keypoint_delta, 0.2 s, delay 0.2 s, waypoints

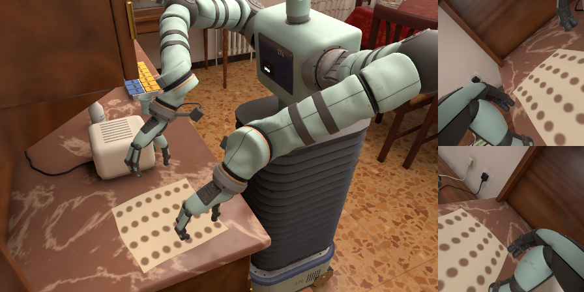R -153 489 570, 7 99 -10, -84 0 -55, 54, tips 13 6 105, 18 73 105, 3 72 105. L -40 513 424, -5 99 9, 85 -1 53, 54, tips 13 -6 105, 18 -72 106, 4 -72 105. Camera 584, 0 60 80, 100 0 0

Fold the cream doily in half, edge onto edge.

R495544496502500502493500499t500500500i500500501m500500500 L473520501500500506495500498t500500500i500500500m500500500
